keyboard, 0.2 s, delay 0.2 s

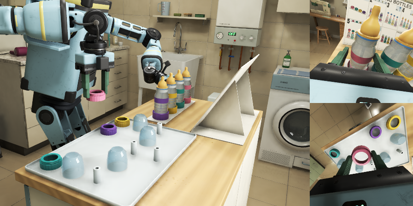R -173 239 830, -1 100 -1, 66 1 75, 58. L 164 339 1309, 84 18 -51, -52 1 -85, 74. Base. Camera 416, 1 31 95, 100 -5 0

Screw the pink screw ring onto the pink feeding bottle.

R> d27 r7 w39 q5 x10 L> s1 x56
